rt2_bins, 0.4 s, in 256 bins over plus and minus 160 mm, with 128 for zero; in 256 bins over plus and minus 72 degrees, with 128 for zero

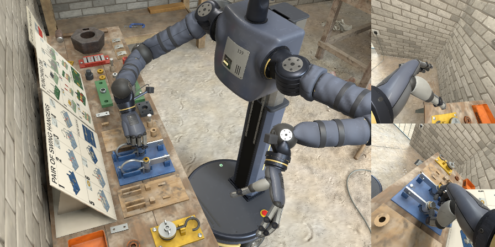R 502 -36 60, 0 0 -100, 9 100 0, 16, tips 17 25 106, 18 69 108, 6 43 74, -10 41 65, -21 39 59. L 448 483 247, 78 -13 -61, -4 -99 15, 96, tips 15 12 123, 21 -106 124, 4 -106 125, -13 -107 122, -28 -104 102. Base. Camera 864 797 1025, -41 -60 -69, -84 54 3

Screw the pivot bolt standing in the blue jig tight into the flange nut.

0 128 127 128 128 128 128 236 128 132 128 128 121 128 128 128 128 128 128 128 128 128 128 128 128 128 128 128 128 0 128 128 128 128 128 128 128 128 128 128 128 128 128 128 128 128 128 128
